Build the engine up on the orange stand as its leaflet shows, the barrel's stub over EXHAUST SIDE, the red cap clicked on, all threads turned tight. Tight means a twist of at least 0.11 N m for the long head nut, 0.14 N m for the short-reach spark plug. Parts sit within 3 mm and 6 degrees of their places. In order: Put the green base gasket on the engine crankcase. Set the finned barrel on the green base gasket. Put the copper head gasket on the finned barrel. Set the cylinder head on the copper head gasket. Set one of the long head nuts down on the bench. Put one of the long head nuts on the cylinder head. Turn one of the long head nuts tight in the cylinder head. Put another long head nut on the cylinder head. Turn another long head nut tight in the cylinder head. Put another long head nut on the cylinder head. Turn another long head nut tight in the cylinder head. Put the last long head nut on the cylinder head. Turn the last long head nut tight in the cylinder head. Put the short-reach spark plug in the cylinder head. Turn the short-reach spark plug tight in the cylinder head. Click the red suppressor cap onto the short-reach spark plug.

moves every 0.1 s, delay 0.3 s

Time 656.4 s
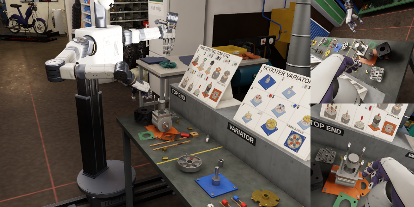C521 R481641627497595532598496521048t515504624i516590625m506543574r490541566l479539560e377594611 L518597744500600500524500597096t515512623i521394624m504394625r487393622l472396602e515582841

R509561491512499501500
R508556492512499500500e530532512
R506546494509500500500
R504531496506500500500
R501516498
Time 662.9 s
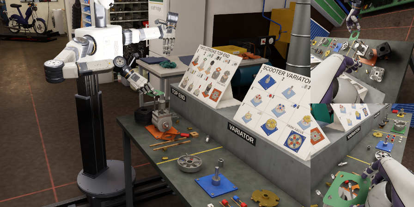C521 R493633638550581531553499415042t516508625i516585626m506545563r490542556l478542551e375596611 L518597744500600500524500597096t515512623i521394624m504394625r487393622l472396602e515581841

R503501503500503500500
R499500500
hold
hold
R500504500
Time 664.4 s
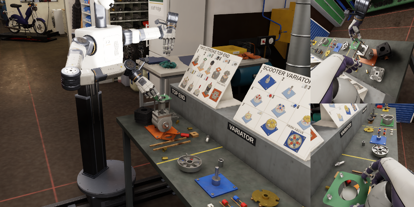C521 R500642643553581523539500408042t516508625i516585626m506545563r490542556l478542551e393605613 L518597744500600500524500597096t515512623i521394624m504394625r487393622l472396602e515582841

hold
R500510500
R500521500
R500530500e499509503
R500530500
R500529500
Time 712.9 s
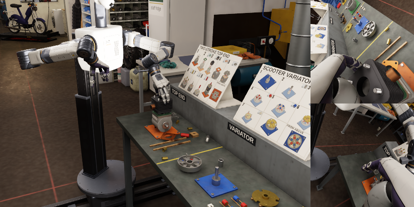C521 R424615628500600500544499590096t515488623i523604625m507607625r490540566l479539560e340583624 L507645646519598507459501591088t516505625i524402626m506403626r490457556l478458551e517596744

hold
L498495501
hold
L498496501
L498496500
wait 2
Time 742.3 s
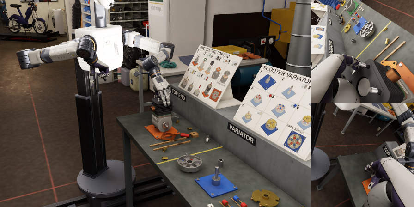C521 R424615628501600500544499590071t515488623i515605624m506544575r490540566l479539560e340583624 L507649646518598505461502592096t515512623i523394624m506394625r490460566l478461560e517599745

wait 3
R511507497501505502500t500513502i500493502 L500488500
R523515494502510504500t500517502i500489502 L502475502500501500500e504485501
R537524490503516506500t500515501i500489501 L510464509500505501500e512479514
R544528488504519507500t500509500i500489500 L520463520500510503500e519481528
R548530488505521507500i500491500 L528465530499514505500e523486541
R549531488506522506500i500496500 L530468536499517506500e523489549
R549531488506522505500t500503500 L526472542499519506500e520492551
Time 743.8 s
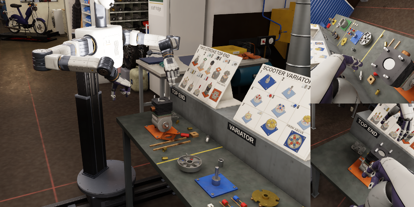C521 R454635621488598516580500560041t515510625i515587626m506544574r490540566l478539559e363582613 L520626664511599500490501599096t515512623i523394624m506394625r490460566l478461560e529589769

R546535497508522502500e536513497 L505485542502515505500
R546535499508523502500e535511499 L504488532502511504500
R545536502508523501500e533513501 L502495517502506503500
R544537505508522500500e534517502
R544537507509522499500
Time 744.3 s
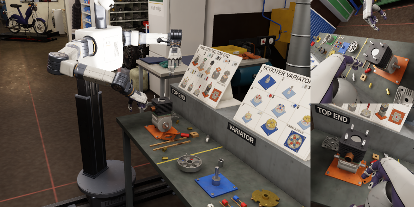C521 R477651617490594532596500527041t515508624i515585626m506544574r490540566l478539560e382586610 L524616688502600499518501598096t515512623i523394624m506394625r490460566l478461560e532588791

R543537507509522499500 L500500499500500500500
R543536508508522499500
R542535508508522498500
R535530507506519498500
R526522505505514498500
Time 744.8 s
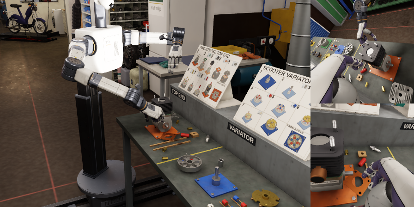C521 R499668620504588547600500492043t515507624i515586626m506544574r490540566l478539560e398594611 L524615692500600500523500597096t515512623i523394624m506394625r490460566l478461560e532588794

R515512502503508498500
R506505500501504499500
hold
hold
hold
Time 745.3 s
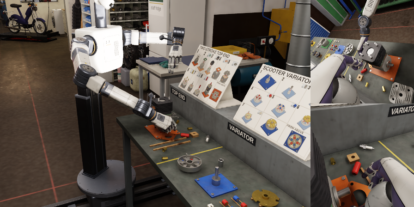C521 R514680623519583553594500466043t515507624i515586626m506544574r490540566l478539560e410604615 L524615692500600500523500597096t515512623i523394624m506394625r490460566l478461560e532587794

hold
hold
hold
hold
hold
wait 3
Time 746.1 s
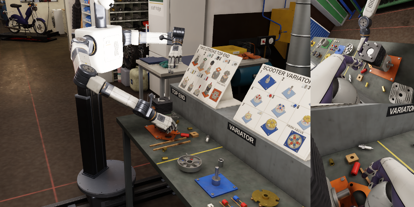C521 R514681623520583553594500465043t515507624i515586626m506544574r490540566l478539560e410604615 L524615692500600500523500597096t515512623i523394624m506394625r490460566l478461560e532588794

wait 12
R500509500
R500518500
R500523500e505516507
R501520500e504513507
R500516499e504511505
R500513500
R500507500
hold
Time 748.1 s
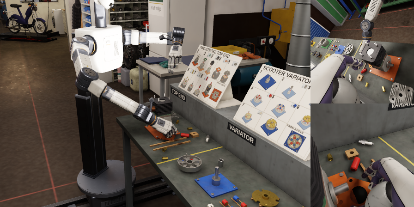C521 R515688623520583553594500465043t515507624i515586626m506544574r490540566l478539560e412609617 L524615692500600500523500597096t515512623i523394624m506394625r490460566l478461560e532587794

Rt498501500
Rt498507500i500496500
hold
Rt499506500i500496500
Rt498505500i500495500
hold
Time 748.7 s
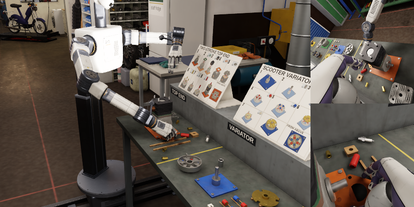C521 R515690623520583553594500465043t517507624i515585626m506544574r490540566l478539560e412611618 L524615692500600500523500597096t515512623i523394624m506394625r490460566l478461560e532587794

Rt498504500i500495500
Rl501500499
Rt499514499i501486498m500500497r500500498l501500498
Rt500523497i502477496r500500497l501500497
Rt500526496i502475495m500500497
Rm500500497r500500497l500500497
Rm500500497r500500497
Rm500500497l500500498
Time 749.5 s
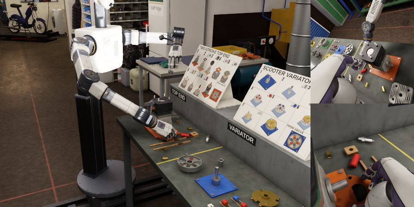C521 R515690623520583553594500465037t517510625i515580626m506544572r490540563l479539557e412611618 L524615693500600500523500597096t515512623i523394624m506394625r490460566l478461560e532587794

Rm500500497r500500497l501501498
hold
Rm500500497r500501497l500501498
hold
Rm500500497r500501498l500500498
R499499500
R499494500
R500489500m500501499r499501499l500501499
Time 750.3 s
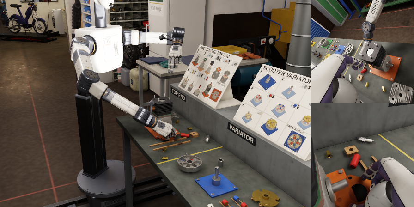C521 R515690623520583553594500465037t517510625i515580626m506544565r490541558l479541553e412611618 L524615693500600500523500597096t515512623i523394624m506394625r490460566l478461560e532587794

R500485500
R500481501
R500477501r500502499
R500482500
R500491500
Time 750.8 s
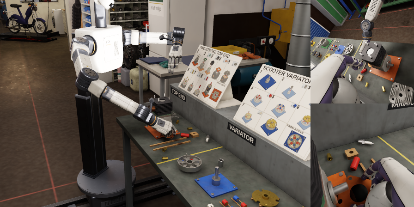C521 R515686623520583553594500465037t515510625i515580626m506545563r490542556l478542551e411609617 L524615692500600500523500597096t515512623i523394624m506394625r490460566l478461560e532587794

hold
hold
hold
hold
hold
hold
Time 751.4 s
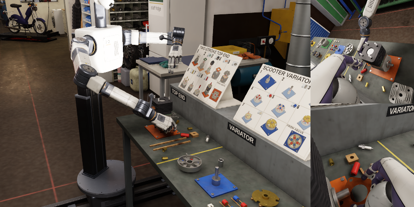C521 R515681623520583553594500465037t515510625i515580626m506545563r490543556l478542551e410604615 L524615692500600500523500597096t515512623i523394624m506394625r490460566l478461560e532587794

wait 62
R500499500
Re496508501
Re491517503
Re490520504
Re492519504
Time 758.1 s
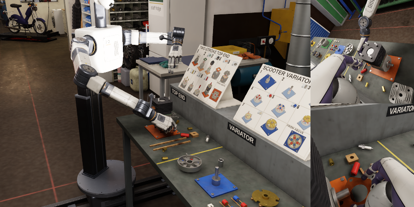C521 R515681623520583553594500465037t515510625i515580626m506545563r490543556l478542551e410604615 L524615692500600500523500597096t515512623i523394624m506394625r490460566l478461560e532587794

R500500500e493519505
Re493520506
Re493521507
Re494522508
Re495522510
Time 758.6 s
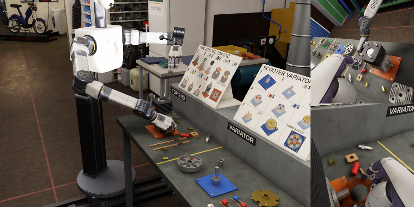C521 R515681623520583553594500465037t515510625i515580626m506545563r490543556l478542551e406612617 L524615692500600500523500597096t515512623i523394624m506394625r490460566l478461560e532587794

Re496522511
Re497523512
Re498524513
Re499523515
Re501523516
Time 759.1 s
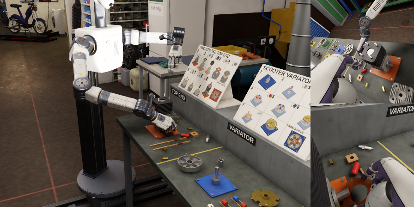C521 R515681623520583553594500465037t515510625i515580626m506545563r490543556l478542551e404622621 L524615692500600500523500597096t515512623i523394624m506394625r490460566l478461560e532587794

Re502523518
R500500497e505519516
R502500490
R503500483
R504497481500501500500
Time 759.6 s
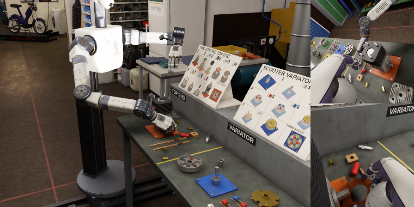C521 R515681623520583553594500465037t515510625i515580626m506545563r490543556l478542551e404634628 L524615692500600500523500597096t515512623i523394624m506394625r490460566l478461560e532587794

R503489483501504499500
R503473487503508498500
R501457491504512498500
R501446495505515498500
R500441497505517497500
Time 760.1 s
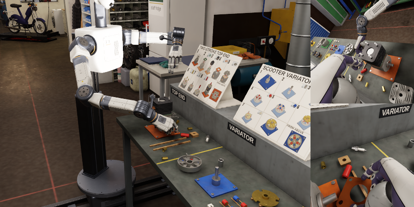C521 R516678616522582553592500462037t515510625i515580626m506545563r490543556l478542551e407634630 L524615692500600500523500597096t515512623i523394624m506394625r490460566l478461560e532587794

R501439498506518496500
R499440502506519495500
R497442510506520495500
R491453524506521495500
R485473541506521495500
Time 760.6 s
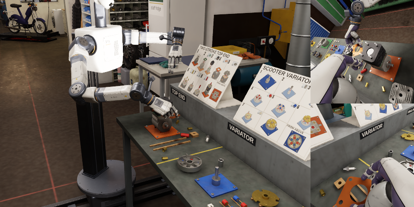C521 R517652613540576551579500439037t515510625i515580626m506545563r490543556l478542551e400630625 L524615692500600500523500597096t515512623i523394624m506394625r490460566l478461560e532587794

R480489554505519494500
R477498560504518494500
R478500555504516494500
R482501545503514495500
R488501531502509497500
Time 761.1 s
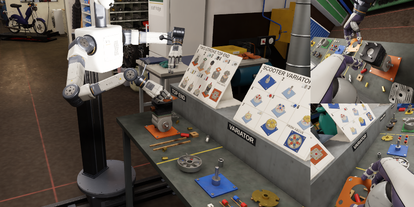C521 R512635629562568540554499416037t515510625i515580626m506545563r490543556l478542551e391632626 L524615692500600500523500597096t515512623i523394624m506394625r490460566l478461560e532587794

R494502516502504499500e500509508
R499502505501501500500e500501501
hold
hold
hold
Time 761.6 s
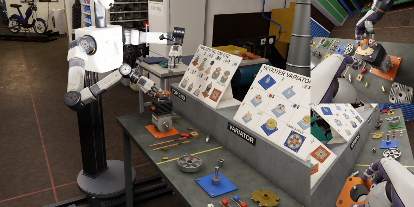C521 R505635645572562531539500408037t515510625i515580626m506545563r490543556l478542551e389644636 L524615693500600500523500597096t515512623i523394624m506394625r490460566l478461560e532587794

hold
hold
hold
hold
hold
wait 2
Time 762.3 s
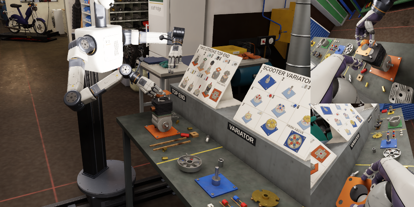C521 R506635645572562531539500408037t515510625i515580626m506545563r490543556l478542551e389644635 L524615692500600500523500597096t515512623i523394624m506394625r490460566l478461560e532587794

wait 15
R500500501499500504500
R500500501498500507500
R501499501498500509500
R500500501498500508500
hold
R500500500499500502500
hold
hold
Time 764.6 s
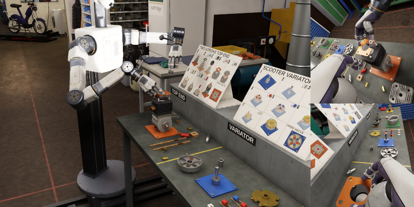C521 R505635645565570529539502408037t515510625i515580626m506545563r490543556l478542551e393642634 L524615692500600500523500597096t515512623i523394624m506394625r490460566l478461560e532587794

hold
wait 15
R500504500
R500508500
R500510500
R500508500
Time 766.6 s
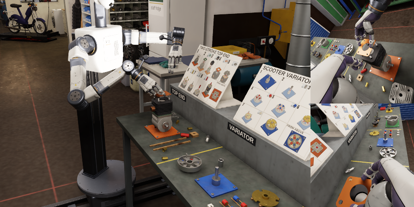C521 R505636645564571529539501408037t515510625i515580626m506545563r490543556l478542551e394641633 L524615692500600500523500597096t515512623i523394624m506394625r490460566l478461560e532587794

R500506500
R500505500
R500506500500499502500
R500508500499499503500
R501509500498500504500
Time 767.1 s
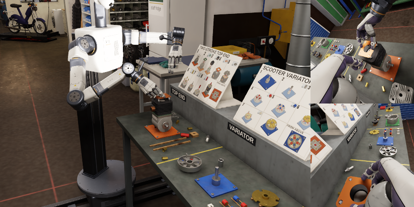C521 R505639645564571529539501408037t515510625i515580626m506545563r490543556l478542551e393642634 L524615692500600500523500597096t515512623i523394624m506394625r490460566l478461560e532587794

R501509500498500504500
R501506500
hold
R500502501500500501500
hold
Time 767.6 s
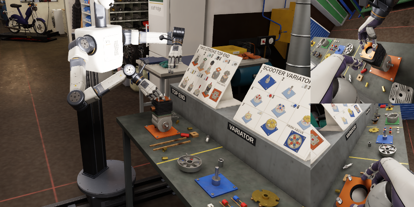C521 R506643645561575528540502408037t515510625i515580626m506545563r490543556l478542551e393643635 L524615692500600500523500597096t515512623i523394624m506394625r490460566l478461560e532587794

R500502500
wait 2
Rt501522497i502480497m500500501r500499501l500500501
Rt500509499i501493499m500500502r500499502l501498503
Rt500497500i500505500m500497508r500498505l501498505
Rt500494500i500508500m500499507r500498509l501498507
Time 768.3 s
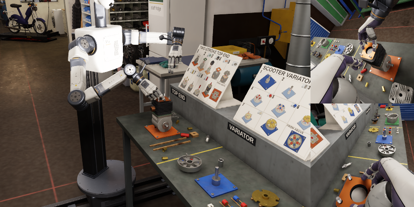C521 R505643645560576527540501408037t515510625i515580626m506545563r490543556l478542551e394643635 L524615693500600500523500597096t515512623i523394624m506394625r490460566l478461560e532587794

Rt500493500i500509500m500500507
Rt500495500i500505500m500501505
Rt500499500m500501505r500500502l500500502
Rm500501506l500500501
Rm500502506
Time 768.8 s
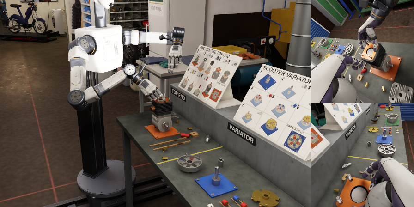C521 R505643646560576527540501408046t515505625i515589626m506543570r490540565l479539559e394643635 L524615693500600500523500597096t515512623i523394624m506394625r490460566l478461560e532587794

hold
hold
hold
hold
Rm500500501
Rm500501500
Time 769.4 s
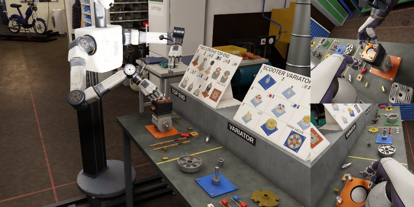C521 R505643645560576527540501408047t515505625i515589626m506544577r490540566l479539560e394643635 L524615693500600500523500597096t515512623i523394624m506394625r490460566l478461560e532587794

Rm500500499
hold
Rm500500499
Rm500500499
hold
Rm500499499
hold
Rm500499499
hold
hold
hold
hold
hold
Rm501500499
hold
hold
hold
Rm500499499
hold
hold
Rm500499500
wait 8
R499489501500499500500 L499512500500496500500t500498501i500502501m500502500
R495477500500495502500e503487487 L498526499500492500500
R486470497498484504500m500501500e491473475 L497541499500487500500
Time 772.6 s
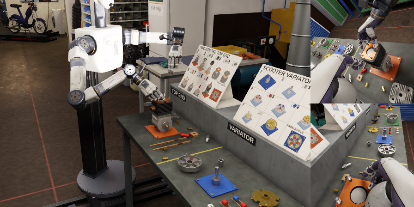C521 R505643645560576527540501408046t515505625i515589626m506543574r490540566l479539560e394642634 L524615692500600500523500597096t515512623i523394624m506394625r490460566l478461560e532587794

R475473494496473507500 L497548498500484500500
R468475492494466508500 L495553498500482500500
R467476492493465508500 L494554497500482499500
R467477493491464507500 L495554498500482499500
R468477495491464506500 L496554498500482500500
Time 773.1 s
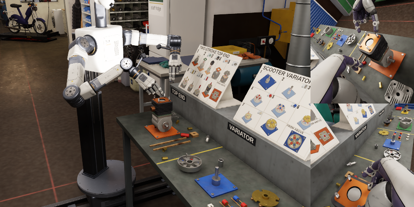C521 R499633644547581537561501420047t515505625i515589626m506544574r490540566l479539560e391634627 L523631692500600500505500600096t515510624i523396625m506396625r490460566l478461560e531593797

R468477495490464504500 L496555498500482500500
R467477495490464503500 L496555497500482500500
R467478495490464502500 L495554497500482499500
R466478495489464502500 L495552498500482499500
R467478496489464500500 L496543499500485499500
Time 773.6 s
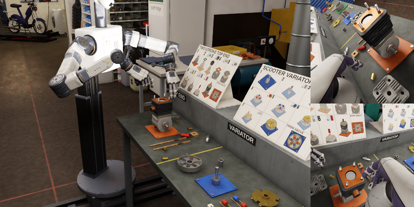C521 R482623642514590541594500467047t515505625i515589626m506544574r490540566l479539560e378616617 L521657691500600501475499597096t515510624i523396625m506396625r490460566l478461560e528605797

R467478496489464499500 L498532499500489499500
R465478496490464498500 L499518499
R464478496490464496500 L499507499500498500500
R464479496491464495500
R464479496491465494500
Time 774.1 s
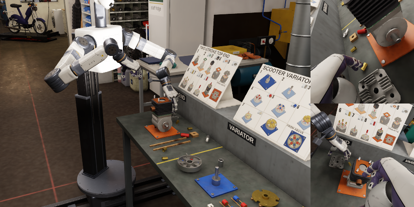C521 R465612639493597525597500526047t515505625i515589626m506544574r490540566l479539560e375608614 L519678690500600501452499588096t515510624i523396625m506396625r490460566l478461560e523620793

R464479496492465493500
R466480496493466493500e490485498
R470483496494470494500e486480498 Le502497500
R477486497496478495500e485479499
R487493499498487497500e491488500
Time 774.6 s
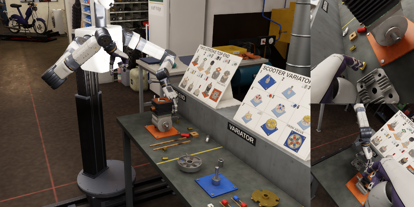C521 R448602637495600506566499575047t515505625i515589626m506544574r490540566l479539560e373604613 L519679690500600501452499588096t515510624i523396625m506396625r490460566l478461560e522621793

R495497499
hold
hold
hold
L500509501
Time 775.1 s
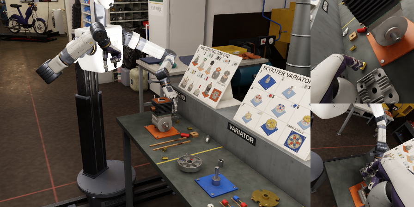C521 R440597636501600500544500590047t515505625i515589626m506544574r490540566l479539560e367597613 L519678690500600501452499588096t515510624i523396625m506396625r490460566l478461560e523620793

L500518501
L500523501
L501520499
L501516499
L500513500
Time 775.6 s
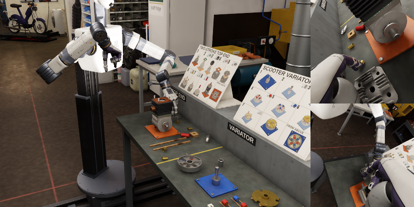C521 R440597635500600500544500590047t515505625i515589626m506544574r490540566l479539560e368597613 L519683690500600501452499588096t515510624i523396625m506396625r490460566l478461560e522622793

hold
hold
L500500500
Lt500493500i500506500m500506500
hold
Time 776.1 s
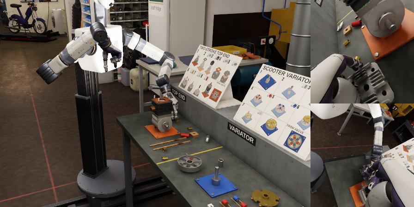C521 R440597635500600500544500590047t515505625i515589626m506544574r490540566l479539560e368597613 L519689690500600501452499588096t515510624i523396625m506396625r490460566l478461560e520625792

Lt500494500i500506500m500506500
Lt500499500i501505500m500506500
Li500502500m500506500
Lt500491502i500504501m500503501
Lt500476501i499508501m500507500r500500498l501499498
Lt501464499i499515502m500513500r500500497
Lt502462498i499517501m500516499l501499497
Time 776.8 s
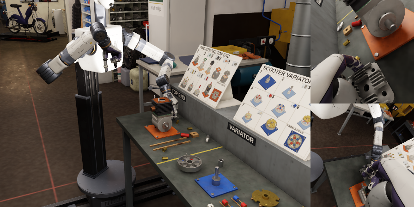C521 R440597635500600500544500590047t515505625i515589626m506544574r490540566l479539560e368597613 L519689690500600501452499588086t515505624i524404625m506404625r490460566l478461560e520625792

Lt502465498i499518501m500517499r500500497
Li499519501r500500497l500500498
Ll500500498
Lr500500497l500500498
hold
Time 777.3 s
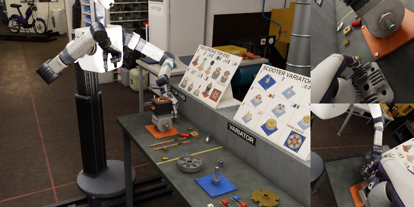C521 R440597635500600500544500590047t515505625i515589626m506544574r490540566l479539560e368597613 L519689690500600501452499588082t515501625i523403625m506403625r490460562l479460556e520625792

L500498500r500499497l500499498
L500493500
L500488500
L500485499r500499498l500499498
L500481500
L500476500e507488501
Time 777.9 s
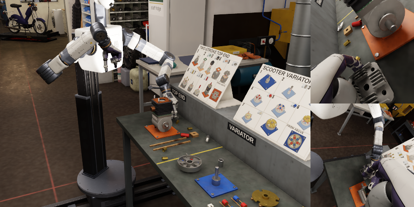C521 R440598635500600500544500590047t515505625i515589626m506544574r490540566l479539560e368597613 L519688690500600501452499588082t515501625i524403625m507403625r490459558l478459553e520625792

L500478500r500499499e506489501
L499487499e504493500
Le501498500
L500499500
hold
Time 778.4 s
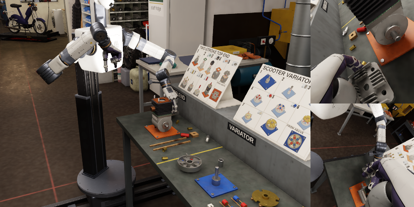C521 R440597635500600500544500590047t515505625i515589626m506544574r490540566l479539560e368597613 L519679690500600501452500588082t515501625i524403625m507403625r490458556l478458551e523621793

L501497500
L502487496
L504474492
L506459486499501500500
L507451484500502500500e511474485
L508445482
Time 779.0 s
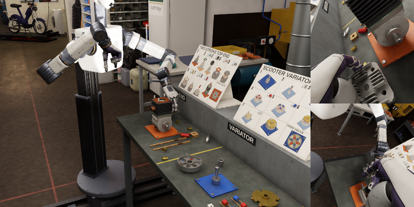C521 R440597635500600500544500590047t515505625i515589626m506544574r490540566l479539560e368597613 L520676689500600501452499588082t515501625i524403625m507403625r490458556l478458551e523620793

L508445482500502499500
L507446481
L505446478500502499500
L498451472
L491458465500502500500e499476460
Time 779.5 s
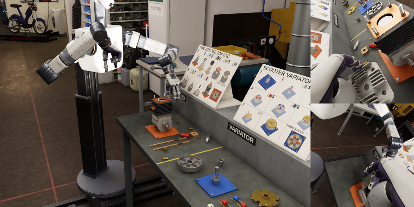C521 R440598635500600500544500590047t515505625i515589626m506544574r490540566l479539560e368597613 L523653681501600500454500589082t515501625i524403625m507403625r490458556l478458551e527609786

L481470458500502500500e495480456
L474481454
L468492453500502499500
L468496455
L473498462
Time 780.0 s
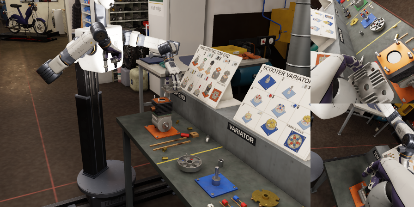C521 R440597635500600500544500590047t515505625i515589626m506544574r490540566l479539560e368597613 L520633665501600501457500590082t515501625i524403625m507403625r490458556l478458551e528598770

L479499472
L489499485
hold
hold
R500500501
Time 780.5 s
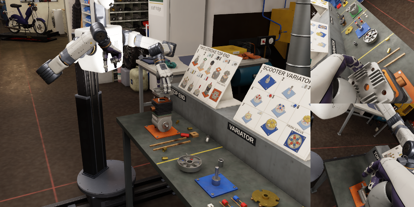C521 R440598635500600500544500590047t515505625i515589626m506544574r490540566l479539560e368597613 L507632647502600501458500591082t515501625i524403625m507403625r490458556l478458551e520597749

L500500501500501500500
hold
hold
hold
L499503500500500501500
